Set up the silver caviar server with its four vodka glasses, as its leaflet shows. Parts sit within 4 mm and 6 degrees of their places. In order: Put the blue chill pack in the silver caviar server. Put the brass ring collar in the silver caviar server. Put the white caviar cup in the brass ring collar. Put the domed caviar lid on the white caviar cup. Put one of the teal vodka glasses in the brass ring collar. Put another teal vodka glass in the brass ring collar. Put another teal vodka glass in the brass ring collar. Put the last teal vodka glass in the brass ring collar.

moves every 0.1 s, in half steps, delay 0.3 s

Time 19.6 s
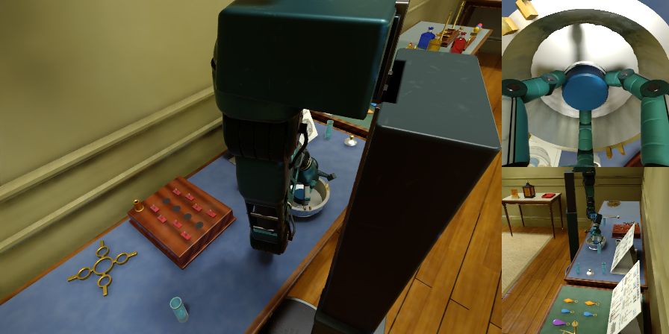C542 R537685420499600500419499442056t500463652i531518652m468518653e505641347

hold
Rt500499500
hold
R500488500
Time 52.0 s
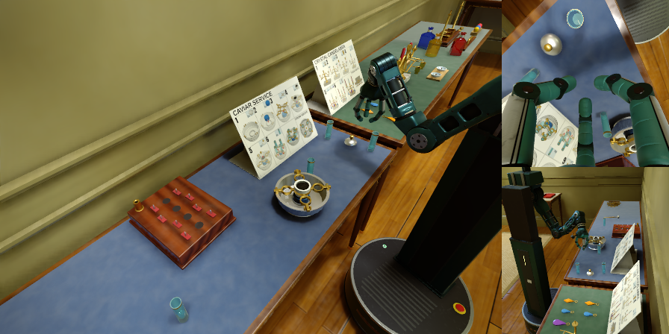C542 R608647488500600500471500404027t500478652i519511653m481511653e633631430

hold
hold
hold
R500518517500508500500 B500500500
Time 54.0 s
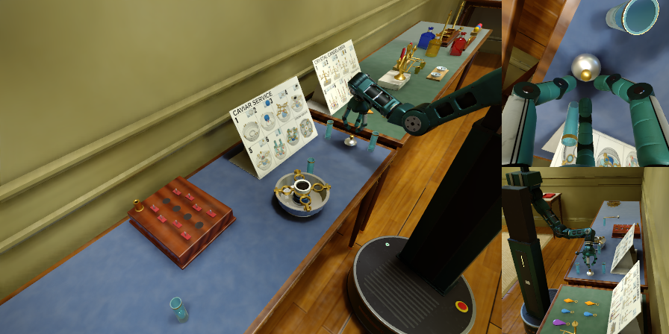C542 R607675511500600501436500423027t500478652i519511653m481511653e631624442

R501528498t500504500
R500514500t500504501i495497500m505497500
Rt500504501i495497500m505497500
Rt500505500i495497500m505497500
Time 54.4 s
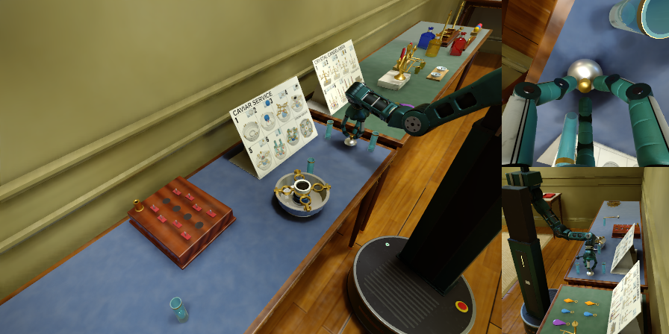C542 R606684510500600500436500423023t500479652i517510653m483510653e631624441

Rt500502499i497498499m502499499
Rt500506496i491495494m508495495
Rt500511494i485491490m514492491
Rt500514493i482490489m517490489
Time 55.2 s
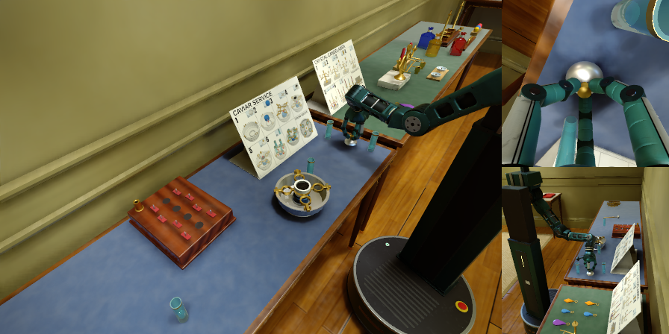C542 R606686510500600500436500423012t500484652i512507653m488507652e631624441

R491466486499494502500
R480464470499488502500
R464464447500482500500
R451466425500474500500
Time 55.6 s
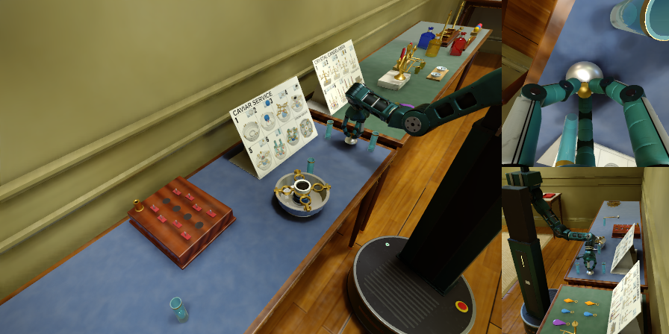C542 R606683510500600501436500423012t500484652i512507653m488507652e631624441

R444466414498470499500
R440464412498470499500
R440464412500470500500
R442464413500468500500
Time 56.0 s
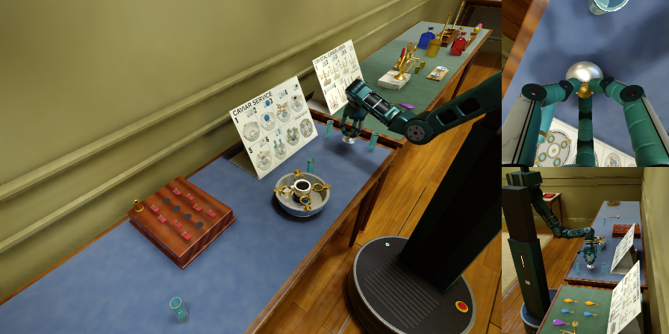C542 R599675500499600500447500415012t500484652i512507653m488507652e631628434

R442464413498468499500
R440464412497470500500
R440466412499470502500
R440466412500468500500
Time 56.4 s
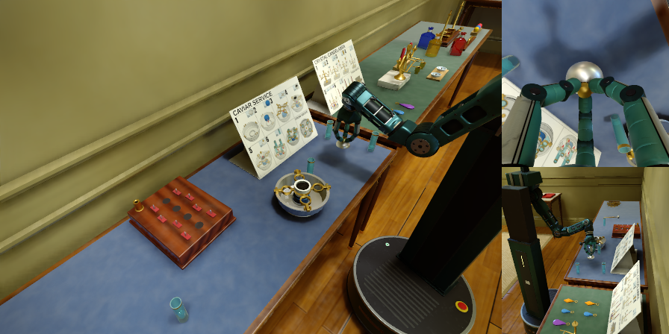C542 R586668481500600501468501405012t500485652i512507653m488507652e629632423

R440466412498468499500
R436468414497470500500
R432474416499470502500
R430478417499470502500
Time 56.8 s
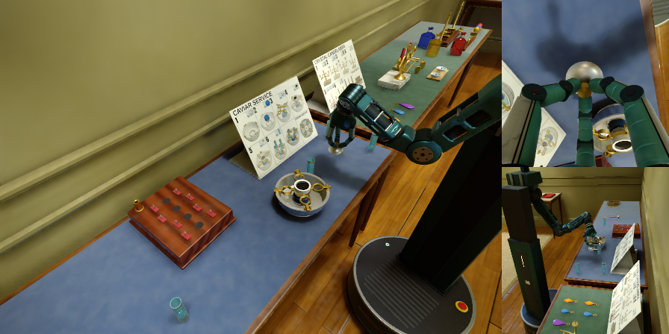C542 R574660462500600501491501400012t500485652i512507653m488507652e625632416

R426484419500470500500
R423490422498470499500
R422498423499470502500
R427504427499470502500
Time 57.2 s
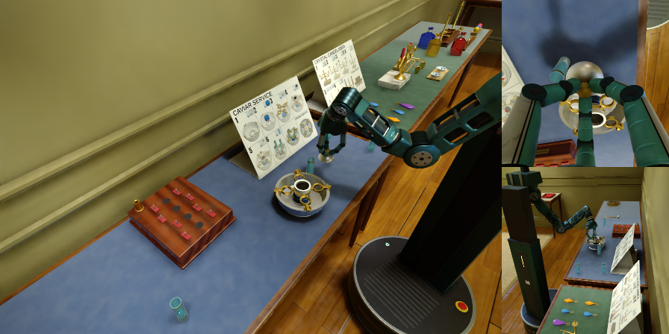C542 R561655445500600501511501401012t500485652i512507653m488507652e617629410

R440510439499476502500
R456514455499482502500
R478510476499490502500
hold
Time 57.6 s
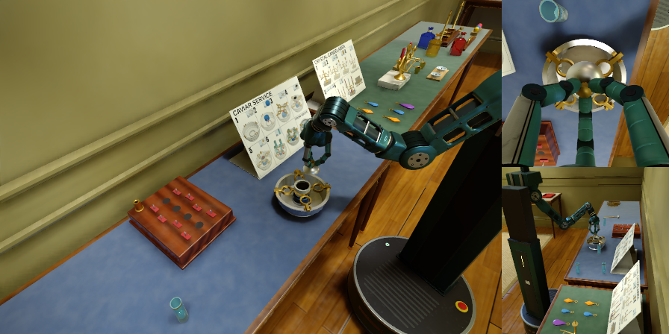C542 R543654427500600500535500406012t500485652i512507653m488507652e609624403

hold
hold
R500516497
R498532496501500498500
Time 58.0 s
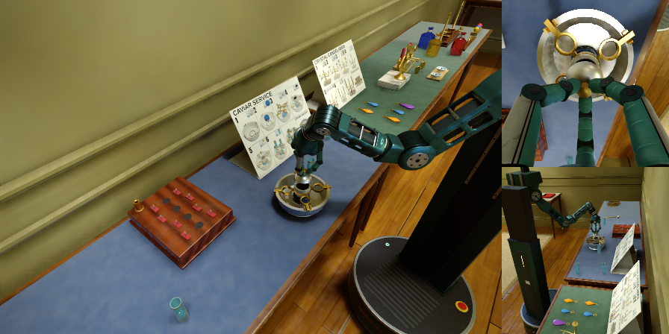C542 R537656420500600500543500410012t500485652i512507653m488507652e606623401

R500534497
R501526498
R501520498
R500516500
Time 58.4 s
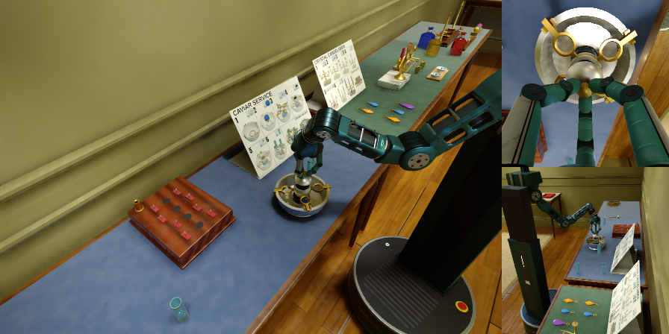C542 R537658420500600500543500410012t500485652i512507653m488507652e607623400

R500510500
hold
hold
Rt500506497i491495495m508495496
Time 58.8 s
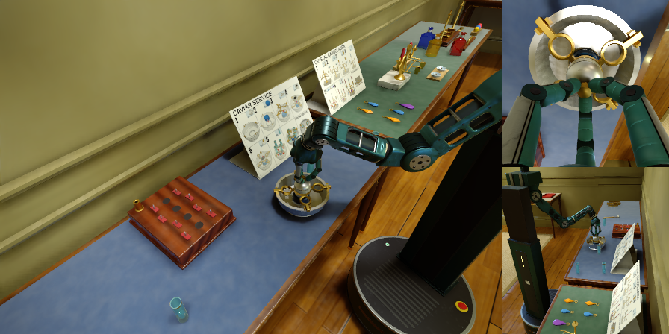C542 R537664420500600500543500410012t500485652i512507653m488507652e608624400

Rt500501500i499500500m501500500
Rt500499500i501500500m499500500
Rt500498500i501501500m499501500
Rt500498499i502501499m498501499
Rt500498500i502501500
Rt500495500i506504500m494503500
Ri505503500
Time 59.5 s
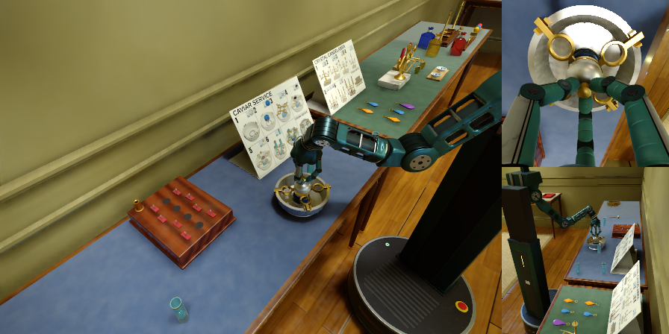C542 R537664420500600500543500410016t500482653i513508653m486508653e608624400

Rt500498500
hold
hold
hold
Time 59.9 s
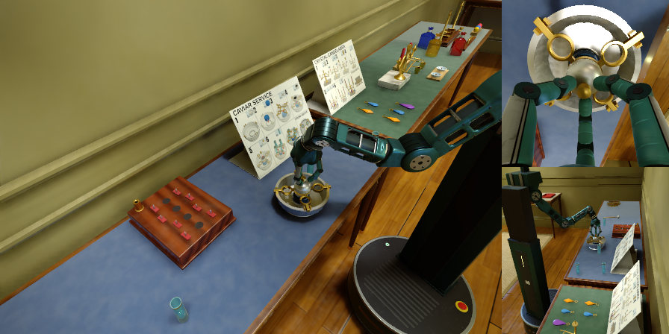C542 R537664420500600500543500410027t500477652i518511653m481511652e608624400

R500486500
R500464500
R501452506500504500500t500495500i504502500m496502500
R504456515500510500500
R507470528500516500500
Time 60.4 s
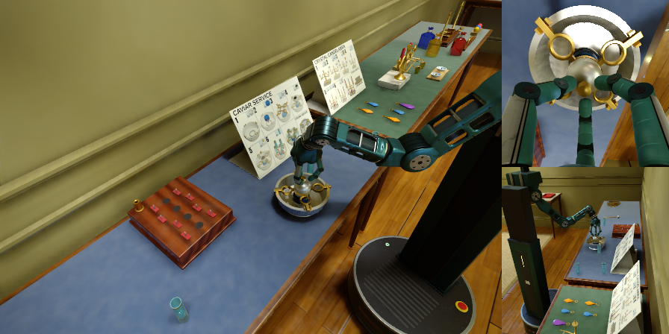C542 R537662420500600500543500410028t500478652i519511652m480511653e608624400

R510480537500524500500
R514492545500530500500
R518502550500532500500
R520510554500534500500
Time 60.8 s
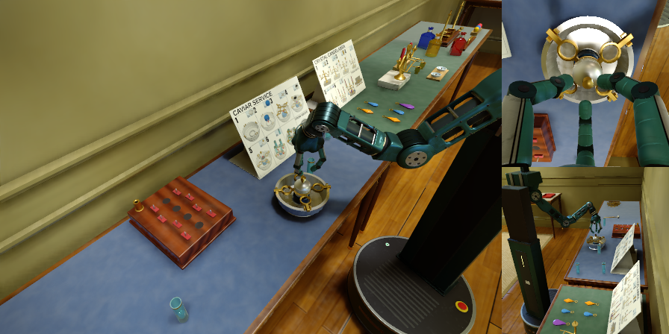C542 R538654424500600500535500406036t500473652i523513652m477513653e605622402

R522518555500536500500
R523522556501536498500
R525522558501536498500
R523522556500538500500
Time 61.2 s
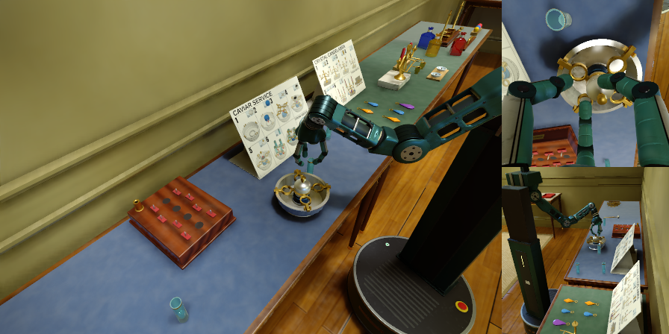C542 R542655435499600500511500401037t500473652i523513652m477514653e605621406

R524522555502538501500
R522520548502532501500
R517518537500526500500
R510512524500516500500
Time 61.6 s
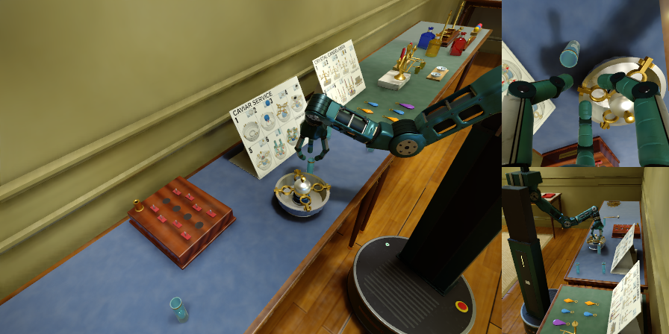C542 R547660447500600500483500402037t500473652i523513652m477514653e605620412

hold
R500500503500502500500
hold
hold
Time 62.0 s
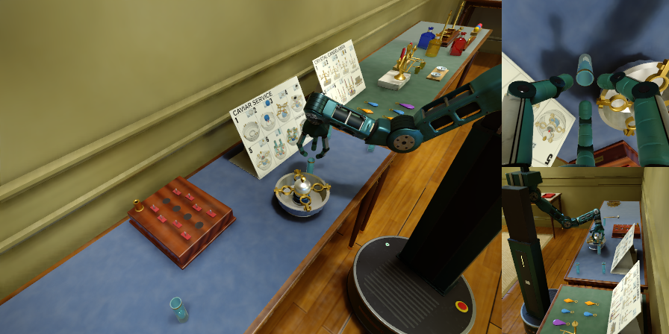C542 R550663454499600500467500406037t500473652i523513652m477514653e606620416

R500516497
R500532497
R501538498
R500536500t500503500i498499500m503498500
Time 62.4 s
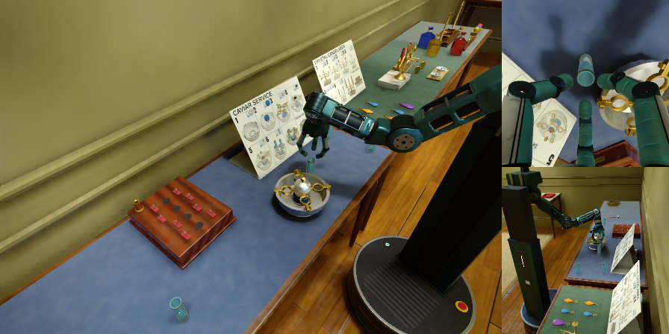C542 R550663455499600500466500406037t500473652i523513652m477514653e605619416

R500532500501500498500t500505500i496497500m505497500
R500526500
R500514500t500505500i496497500m505497500
Rt500505500i496497500m505497500
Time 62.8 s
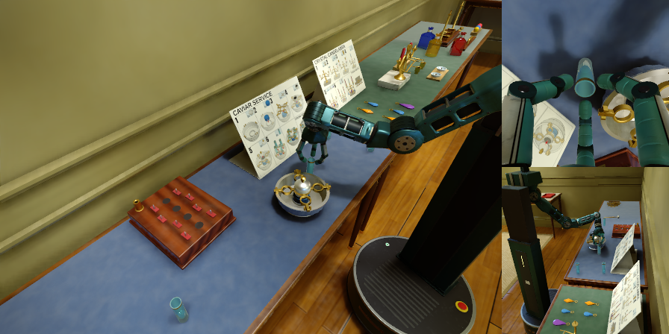C542 R550671454500600500466500406035t500475652i522513652m478513653e606620416

Rt500505500i496497500m505497500
Rt500501499i498499499m502499499
Rt500505497i492496496m508495495
Rt500510495i486492493m514492492
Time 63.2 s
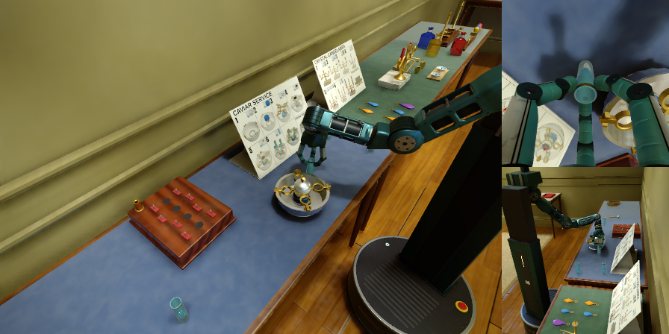C542 R550674454500600501467501406024t500480653i518510653m482510654e606620416

Rt500514494i483490491m517490490
Rt500513494i484491491
R500496500t500509496i489493494m512493494
R500486500
R500470500500498500500m511493494
R496450502500490500500
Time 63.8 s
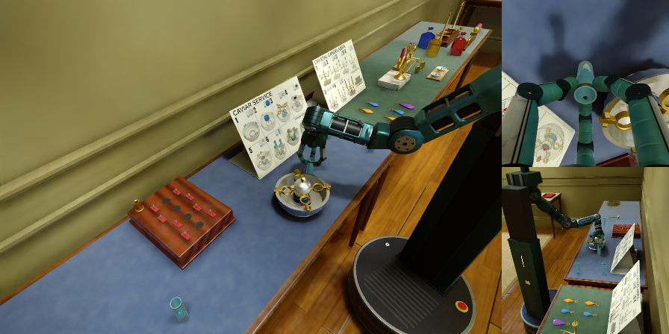C542 R550674454500600501467501406021t500481652i517510652m484510652e606620416

R492432501500482500500
R486418499499474502500
R482416494497470500500t500510496i487493494m513492494
R476426478498468499500t500511495i486492492m514491492
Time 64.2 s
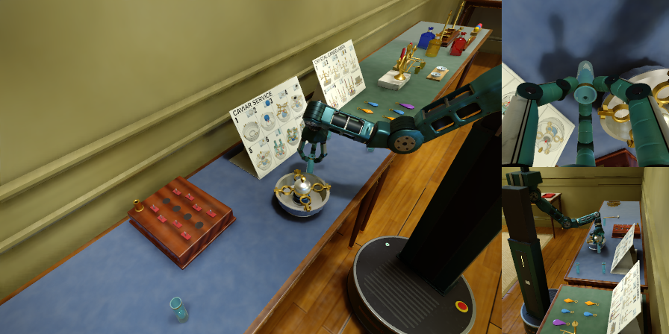C542 R550668454500600501469501405022t500481652i517510652m483510652e606620416

R472444457500468500500t500512494i484491491m516490491
R464464434500468500500
R462482423500468500500
R466494428500472500500
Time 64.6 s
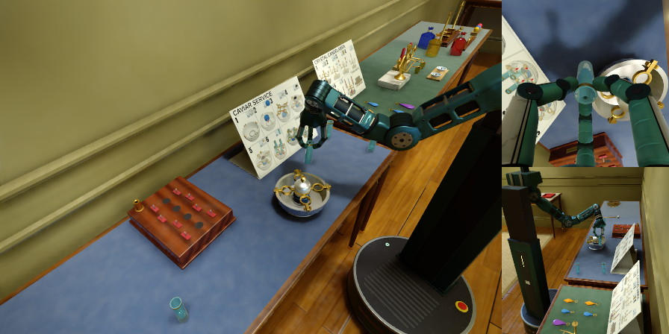C542 R546651453500600500490500400022t500481652i517510652m483510652e603617416

R473500446500478500500
R486502472500488500500
R496502492
R500500500
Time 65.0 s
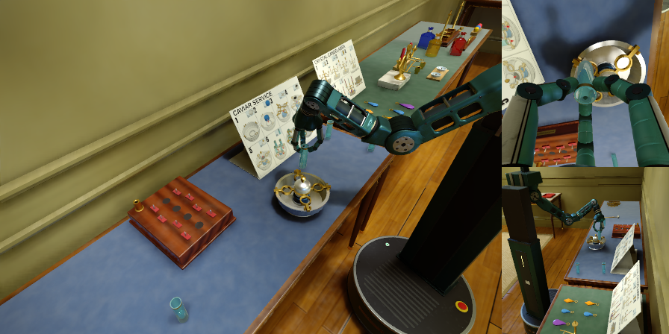C542 R538646438500600500513500401021t500481652i517510652m483510652e600616409

Rt500508497i489494495m511493495
R500502500
R498518499
R497536498
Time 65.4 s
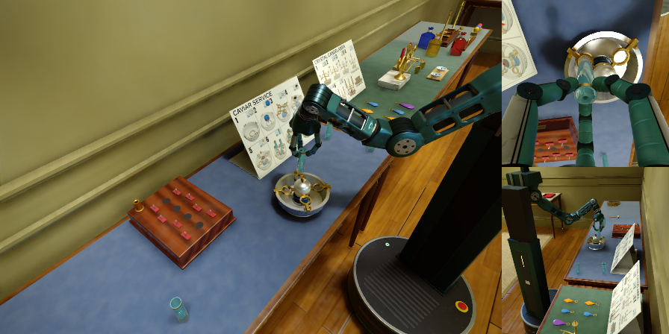C542 R536647434500600500519500402021t500481652i517510652m483510652e599616407

R497538498
R498532499
R500526500
R501526498
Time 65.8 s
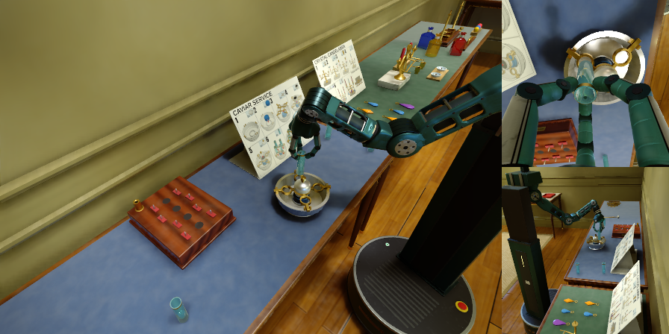C542 R536650434500600500518500402022t500481652i517510652m483510652e600617407

R500534500
R500542500
R500544500
R500540500
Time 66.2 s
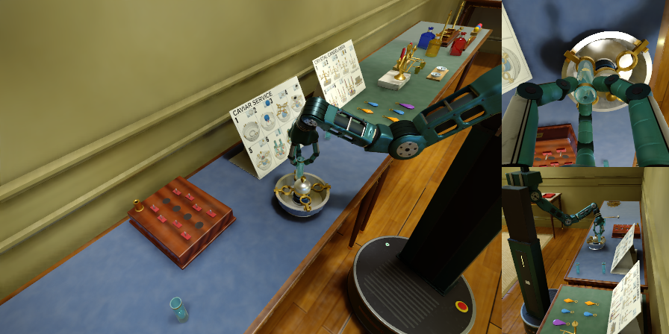C542 R536657434500600500518500402022t500481652i517510652m483510652e602618407

R500532500
R501522498
R501510498
hold
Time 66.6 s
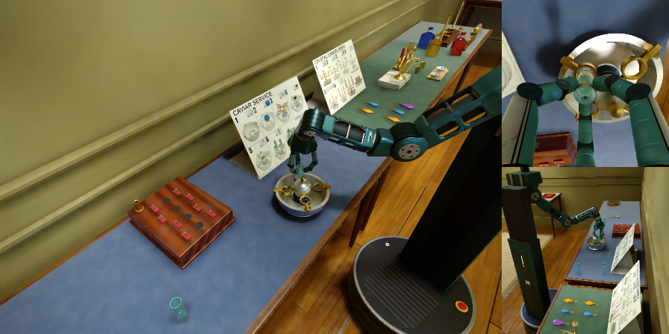C542 R536666434500600500518500402022t500481652i517510652m483510652e603620406

R500502500
hold
Rt500507497i492495496m508494496
Rt500502499i497498499m503498499
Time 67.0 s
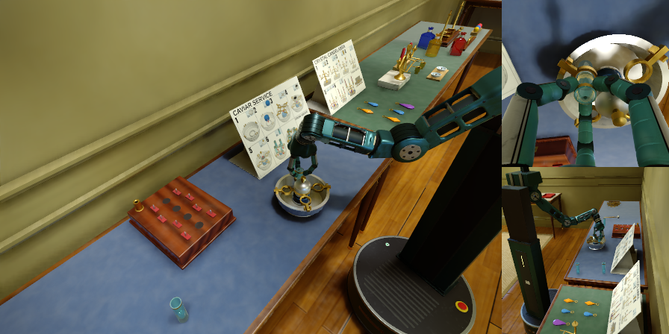C542 R536669434500600500518500402022t500481652i517510652m483510652e604620406

Rt500499500i501500500m499500500
Rt500499500i501501500m499501500
Rt500498500i502501500m498501500
Rt500497500i502501500m498501500
Rt500495500i503502500m496502500
Rt500497500
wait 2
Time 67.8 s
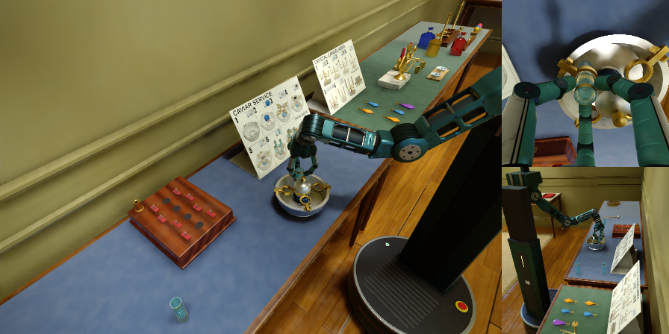C542 R536669434500600500518500402028t500477652i519511653m481511653e604620406

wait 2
R500496500t500499500
R500476500i501500500
R502456501i502501500m499501500
R505454511t500499500
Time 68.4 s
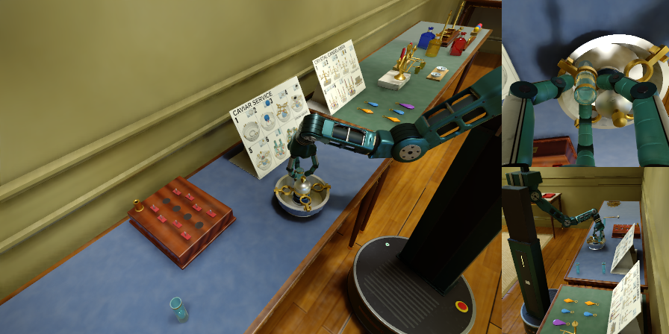C542 R536669434500600500518500402034t500475652i522513653m478513653e604620406

R513462527
R526472553501498498500
R537482574
R545490587500498500500
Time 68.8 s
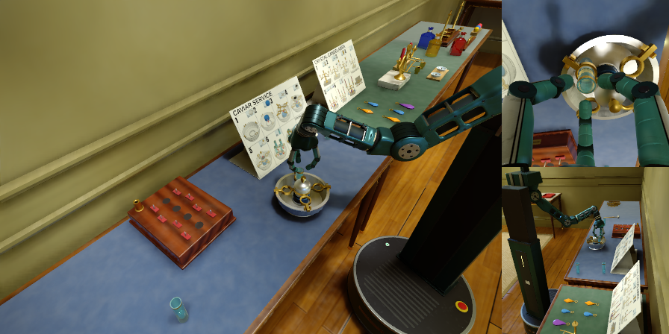C542 R537661435500600500518500402036t500474652i523513653m477513653e603619407

R549498593
R549504595500496500500
R551508594
R551508594500498500500
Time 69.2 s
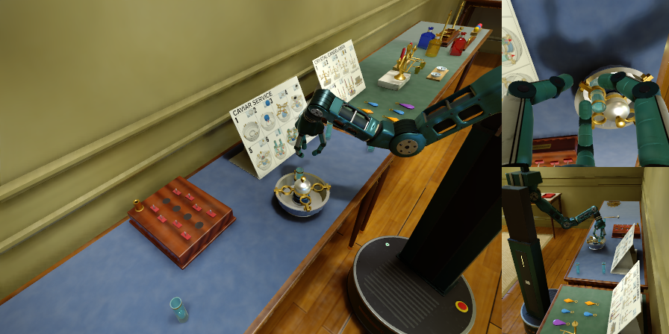C542 R545657452500600500520500402037t500473652i523514653m477513653e607621413

R552506595500498500500
R551506596500496500500
R549504595
R551504594503498500500
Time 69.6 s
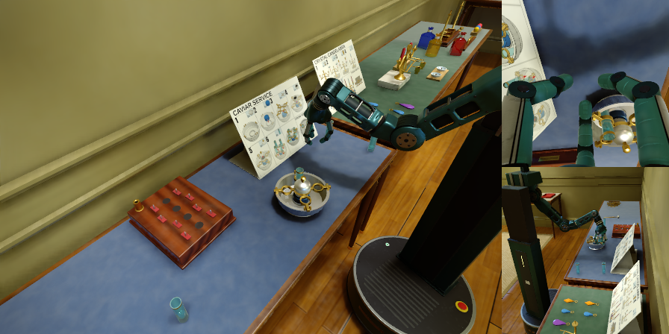C542 R555659472500600500522500402037t500473652i524514653m477513653e613623423

R551506594503498500500
R551508594
R551506594500498500500
R550506591502496501500
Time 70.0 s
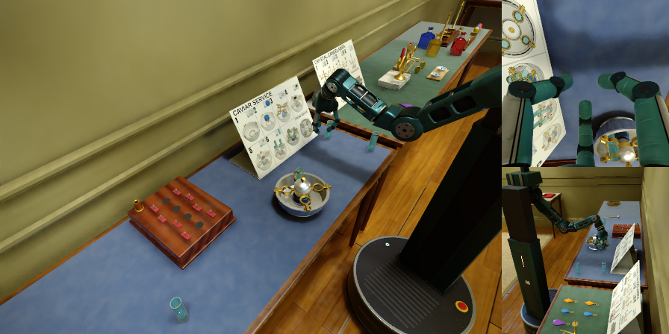C542 R566660492501600500524500403037t500473652i524514653m477513653e618622433

R547506589502496501500
R540508571
R530506551
R516504526
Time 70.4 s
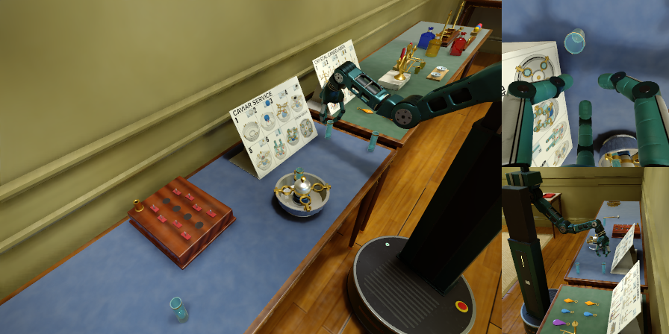C542 R576662510500600500526500403037t500473652i524514653m477513653e622617444

hold
R498500499
hold
R500504500
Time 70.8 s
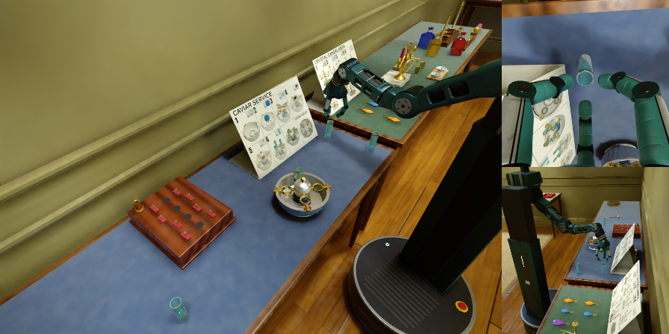C542 R582663522500600500527500404037t500473652i524514653m477513653e624613451

R500516500
R500532500
R498538499502498501500
R498538499t500503500i497498500m503498500
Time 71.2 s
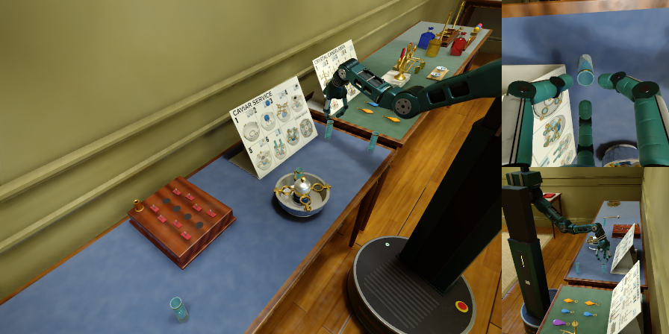C542 R582664522500600500527500404037t500473652i524514653m477513653e624613451

R501532498t500505500i495497500m505497500
R500526500
R500514500t500505500i495497500m505497500
R500504500t500505500i495497500m505497500
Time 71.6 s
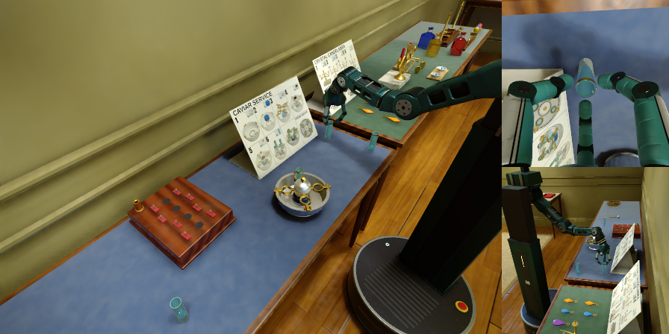C542 R582672522500600501527501404034t500475652i522513653m478513653e624613450

Rt500505500i495497500m505497500
Rt500502499i496498498m505497498
Rt500507496i490494494m511494494
Rt500511494i484491490m517490490
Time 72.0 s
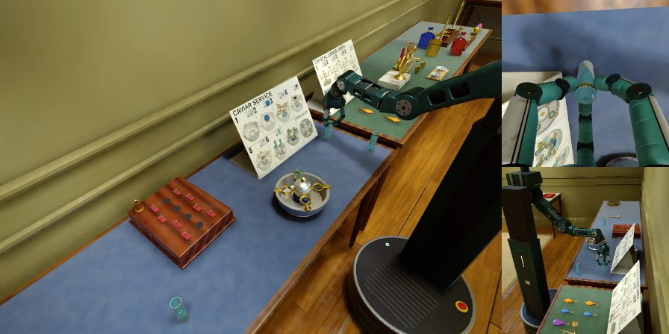C542 R582674522500600501527501404024t500480653i518510653m482510654e624614450

Rt500513494i483490490m517490490
hold
R500496500
R500486500
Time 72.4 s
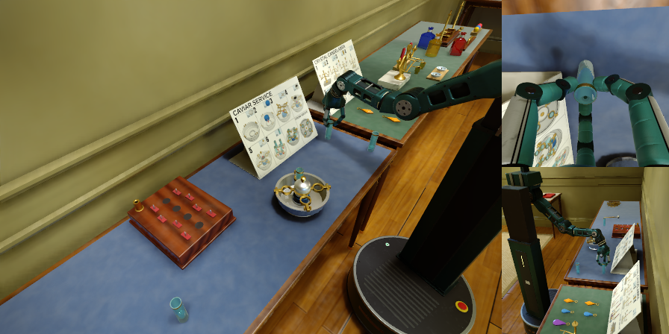C542 R582674522500600501527501404022t500481652i517510652m484509653e624614450

R498472499
R493466482500498500500
R488466462497494500500
R481472431498490499500
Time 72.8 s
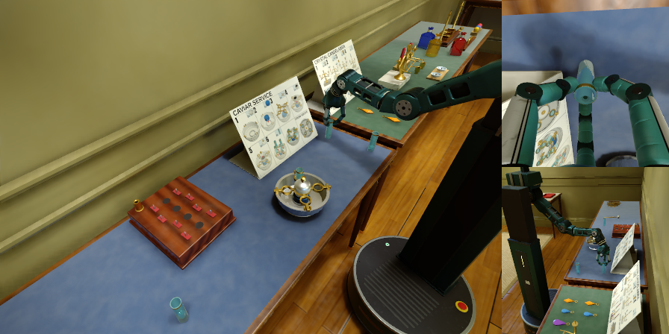C542 R582672522500600501527501404021t500481652i517510652m484509653e624614450

R473472411498488499500
R468474398498486499500
R468472395498484499500
R469472393498484499500
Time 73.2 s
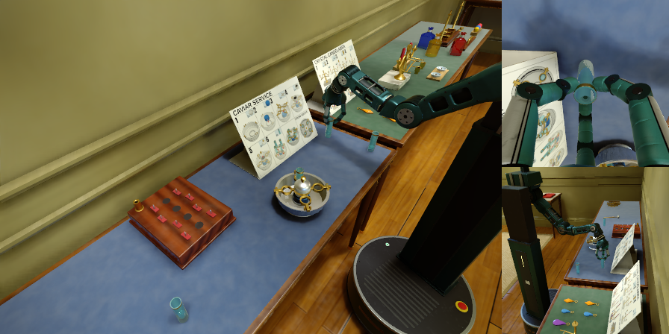C542 R580666514500600500531501405021t500481652i517510652m484509653e625618445

R469470396497484500500
R468472395497484500500
R466472394498484499500
R466472394498484499500
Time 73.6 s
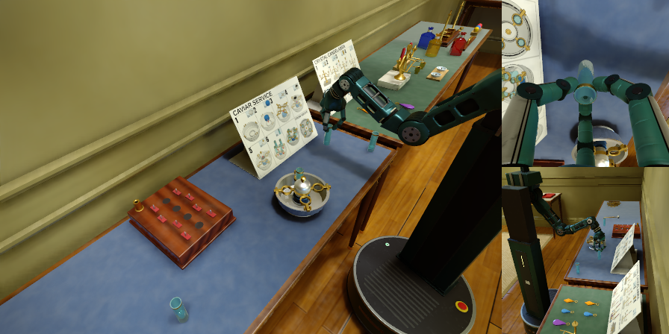C542 R572659489500600500543500410021t500481652i517510652m484509653e624626432

R468472395498484499500
R468470395500484500500
R468470395500486500500
R467474396498486499500
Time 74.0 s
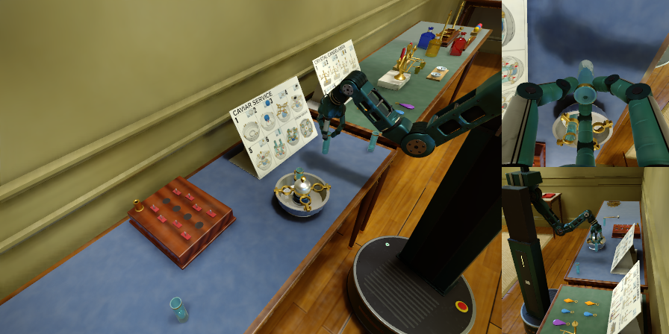C542 R565653466500600500553500415021t500481652i517510652m484509653e623629422

R465478395497484500500
R466484394497484500500
R467490399498486499500
R472496416498488499500i485491492
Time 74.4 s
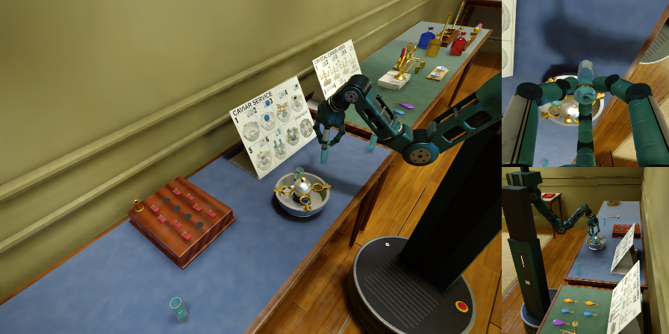C542 R558647444500600500563501422021t500481652i517510652m484509653e619630413

R480500439500490500500
R489502467
R495500489
hold
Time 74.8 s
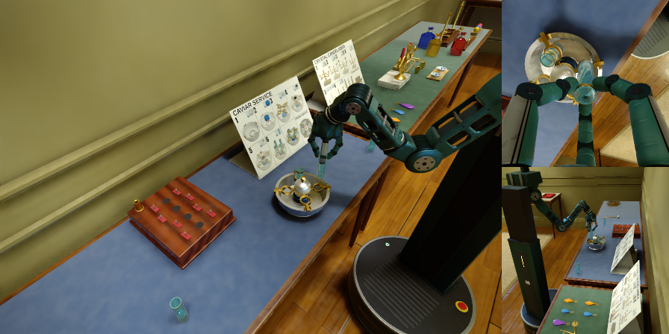C542 R552646425500600500569500428021t500481652i517510652m484509653e616629405

hold
R501520498499498502500
R502538497
R502542497
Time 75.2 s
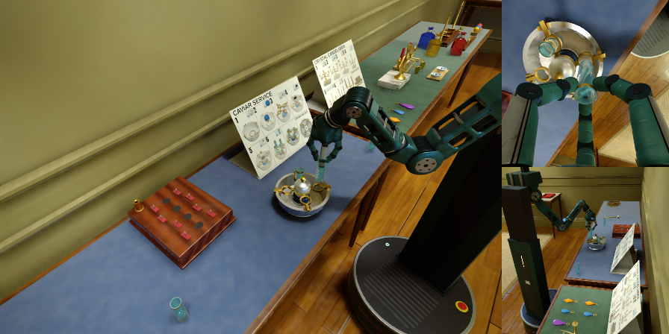C542 R551646421500600500571500430021t500481652i517510652m484509653e615629403

R500534500500500503500
R500528500
R500528500
R500534500
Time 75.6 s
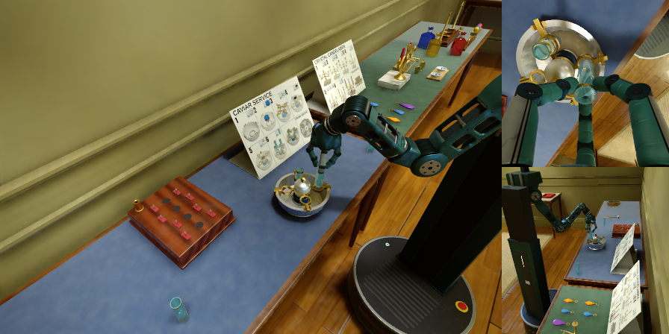C542 R551653421499600500572500430021t500481652i517510652m484509653e619631402

R500542500
R500544500
R501542498
R501534498
